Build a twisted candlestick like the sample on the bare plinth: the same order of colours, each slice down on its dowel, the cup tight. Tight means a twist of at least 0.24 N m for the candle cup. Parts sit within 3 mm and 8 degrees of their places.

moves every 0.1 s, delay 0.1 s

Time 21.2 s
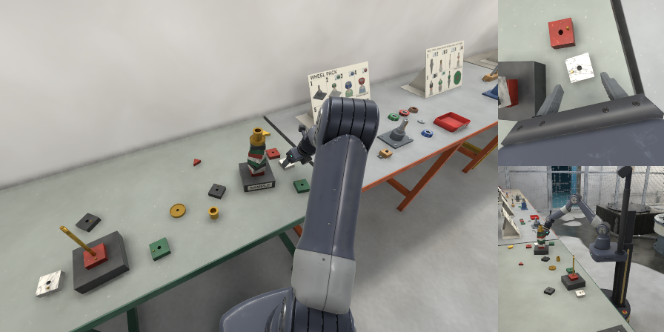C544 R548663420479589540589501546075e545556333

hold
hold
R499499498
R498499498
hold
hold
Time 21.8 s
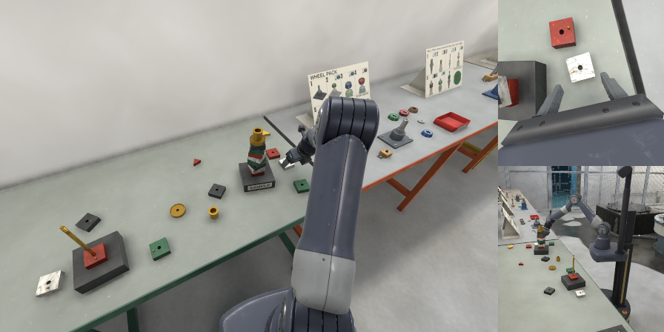C544 R547663420479589540589501545075e545556333

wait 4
R499504503
R498510507
R497516510
R497518510
R496517507
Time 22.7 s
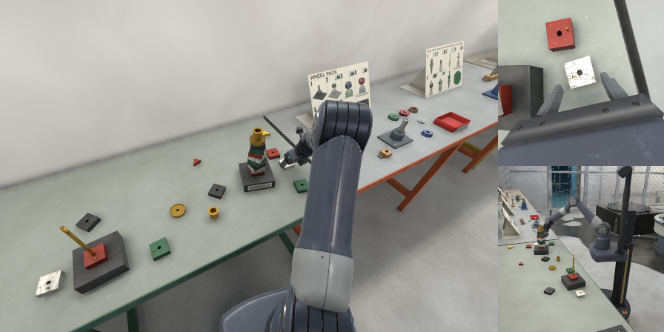C544 R546668423479589540589501546075e545559336

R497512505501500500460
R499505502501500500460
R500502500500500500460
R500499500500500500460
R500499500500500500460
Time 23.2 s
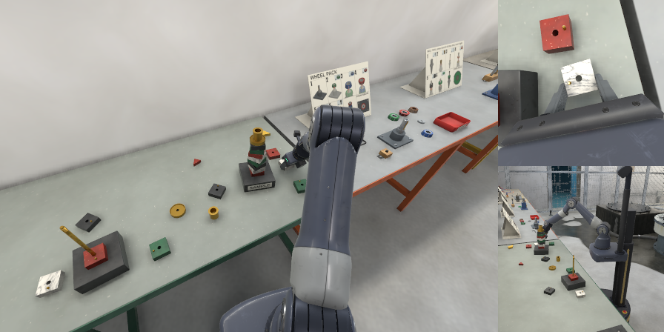C544 R545673425479589540589500546054e545564340

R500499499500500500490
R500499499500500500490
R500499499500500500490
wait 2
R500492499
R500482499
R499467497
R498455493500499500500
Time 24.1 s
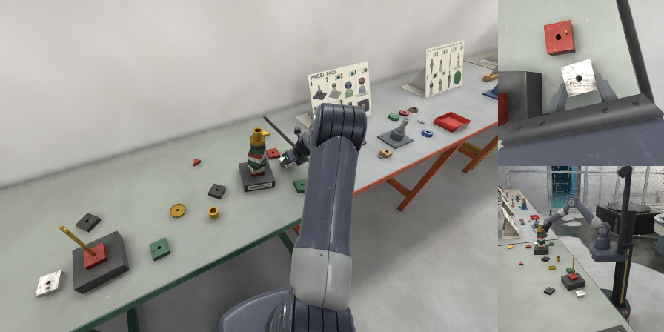C544 R545665425479589540589500545055e544560337

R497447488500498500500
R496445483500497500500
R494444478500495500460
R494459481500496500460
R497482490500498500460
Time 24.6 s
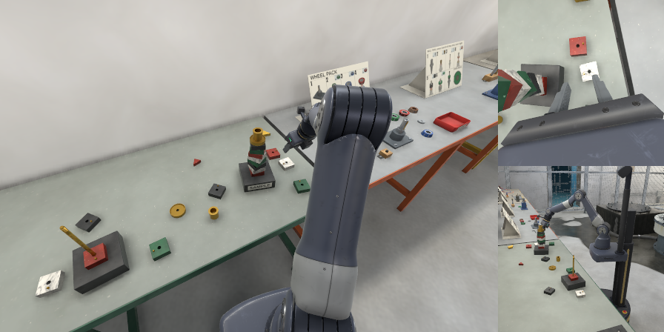C544 R543639418477589540586500550044e542546324

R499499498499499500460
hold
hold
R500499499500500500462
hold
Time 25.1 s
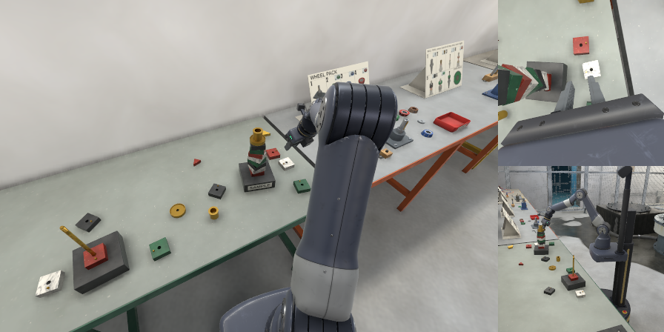C544 R542637416477589539586500551020e541544321

hold
hold
R502506500499501499540
R505515500498501499540
R508529502496503498540
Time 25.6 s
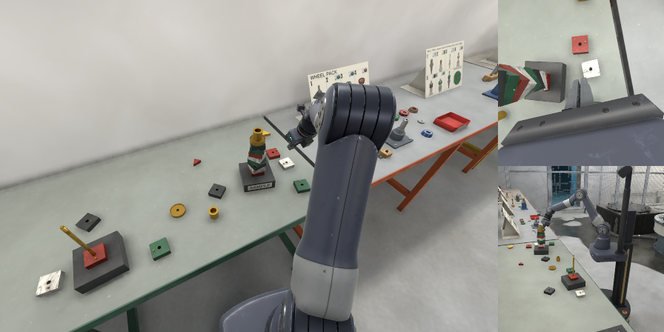C544 R543641417478590537586500551012e541546323

R511539504495504497540
R509542507500504500540
R507538508506503503540
R505527506506502503536
R502517503
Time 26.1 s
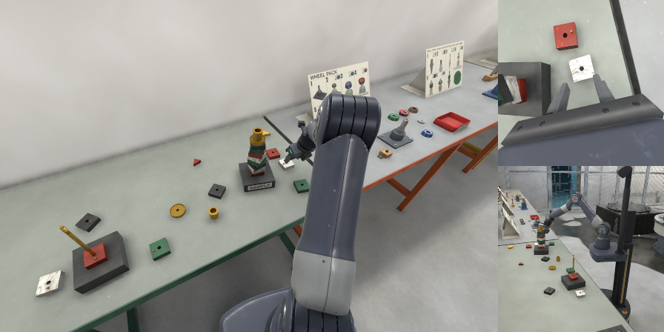C544 R547660420479589540589501545057e545555333

R500507501
hold
hold
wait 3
R498505502
R497511505
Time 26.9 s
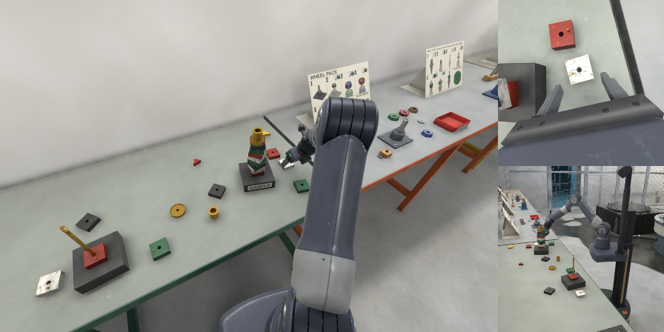C544 R547663421479589541589500545075e545557334

R496516507
R496517507
R496516506
R497512505500500500460
R499506503500501500460
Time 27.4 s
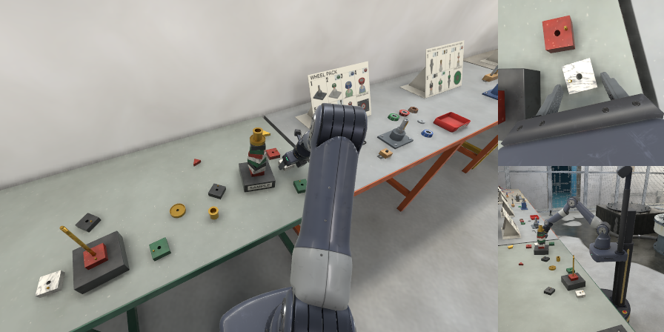C544 R545672425479589540589501545071e545563339

R500502500501500500460
R500499499501500500460
R500499499500500500460
R500499500500500500490
R500499499500500500490
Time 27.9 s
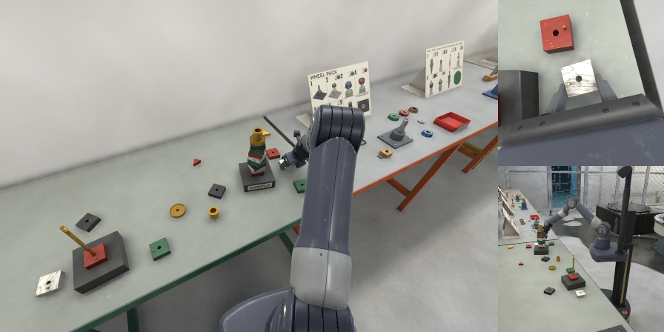C544 R545673425479589541589501545054e545564340

R500499499500500500490
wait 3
R500491499
R500482499
R500467497
R499455494500499500500
R497446488500497500500
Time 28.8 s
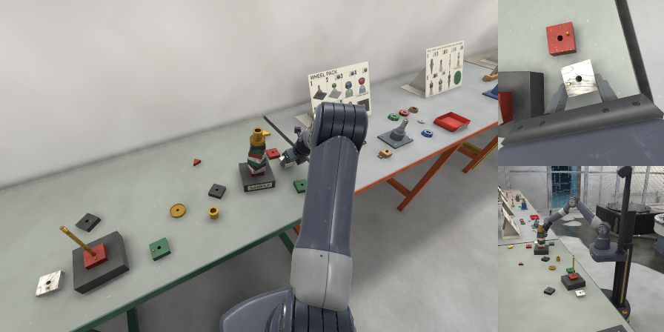C544 R545663425479589541589500545054e543557334

R495444483500496500500
R493443478500496500500
R491445473500495500500
R489447469500493500500
R488449467500492500500
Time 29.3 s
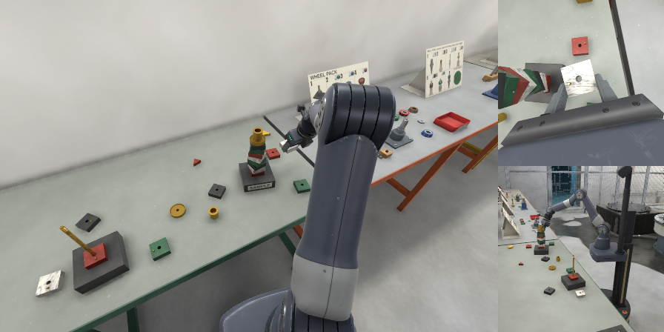C544 R542636415477589539586500551054e541543320

R486451465499491500500
R483453463499490500500
R481455461499490499500
R479457460499489499500
R477459460498488499500
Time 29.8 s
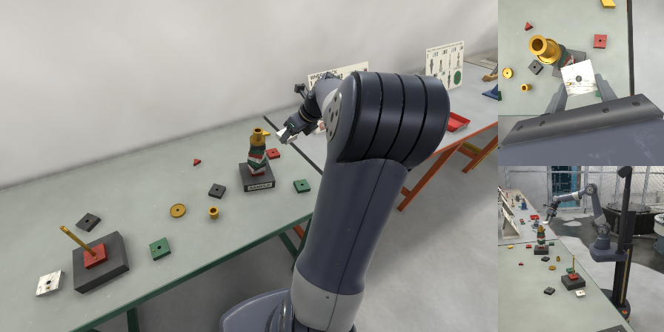C544 R532608394471590534575499566054e535529293

R475461458498488499500
R474462458498488499500
R472463458498487499500
R469466459498486499500
R467467459499485499500
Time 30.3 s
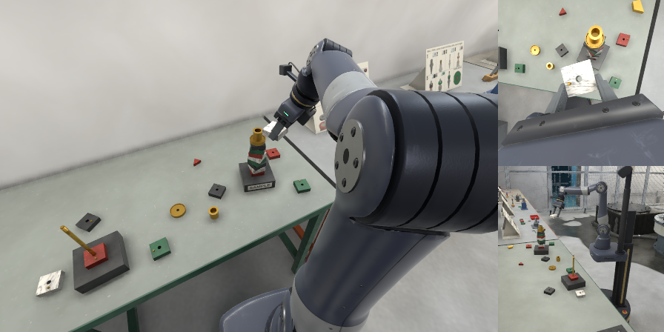C544 R518587372467591524558500581054e531526273

R466469460499485499500
R463470460499485499500
R460472461499485499500
R459474463499484499500
R457476464499483500500
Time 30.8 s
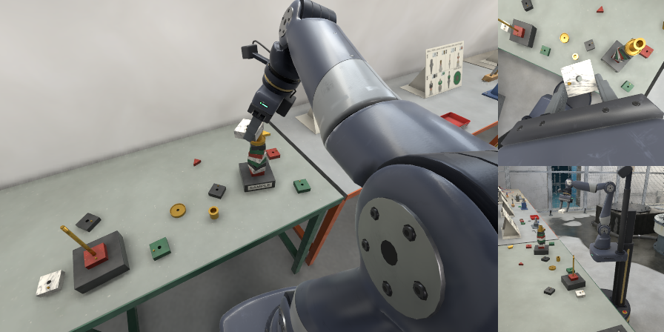C544 R499572351465593514535499594054e532526259

R454478465499483500500
R452481467499483500500
R449483469499483501500
R447486471499483502500
R445488473499483503500
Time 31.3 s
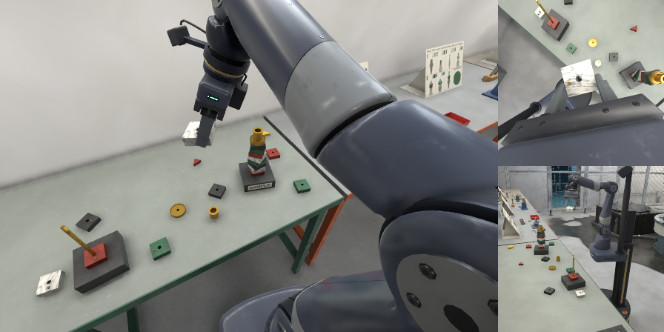C544 R474561333464593502504500600054e534526261

R444491476500482503500
R443495478500482503500
R441499481499483504500
R441502484498483504500
R441507487498483503500
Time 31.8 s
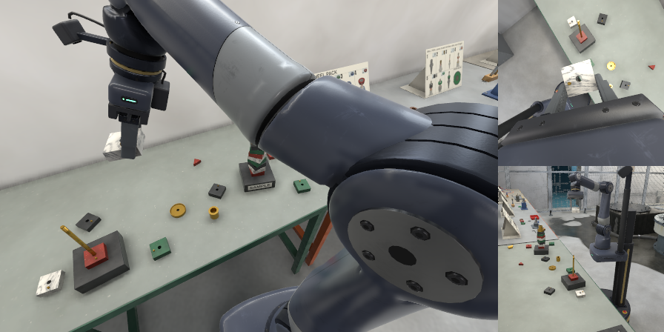C544 R444559321461592489473500596054e524526273

R441511489499484503500
R443516492499485503500
R444522495499486503500
R446528498499487502500
R450533500499487502500
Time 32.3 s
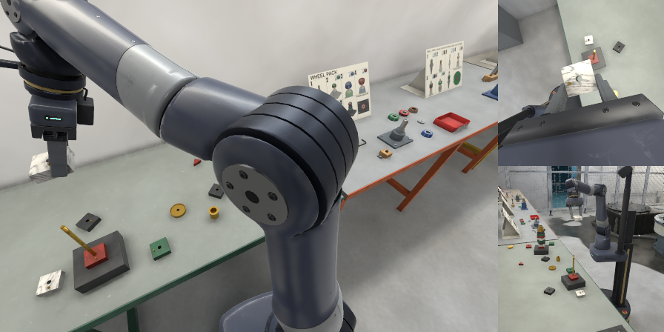C544 R416566317463590478449500586054e506530284

R455539502499489502500
R461544503499491502500
R469550503500492501500
R475554503500494501500
R484551503500497501500
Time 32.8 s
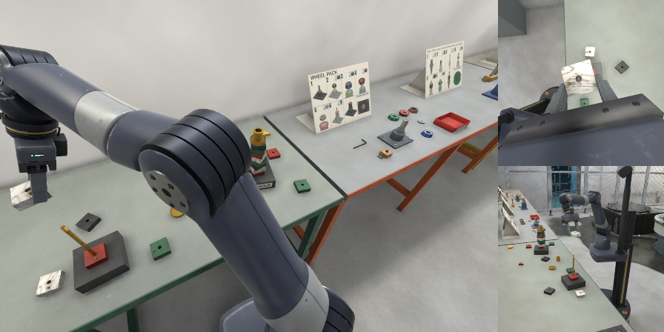C544 R393588318466589470433500575054e486542293

R492544502500498500500
R497532501
R500520500
R501509499
hold
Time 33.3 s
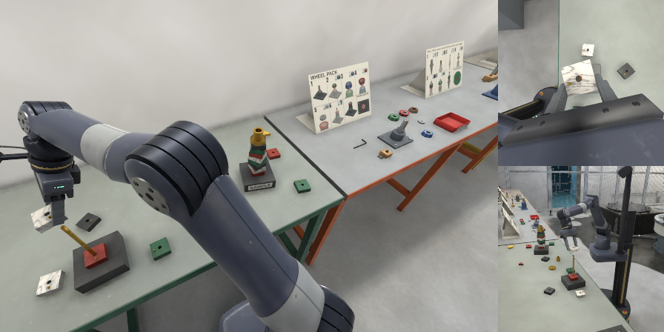C544 R388609319468589468431500572054e480547296

hold
R502498500
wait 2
R502499500
R503499500
hold
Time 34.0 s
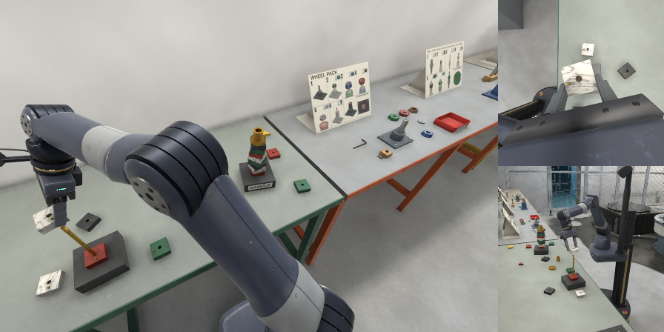C544 R388609319468589468431500572054e480546296

R502498500
hold
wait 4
R502503499498500500500
R502508498496500500500
R501513499496500500500
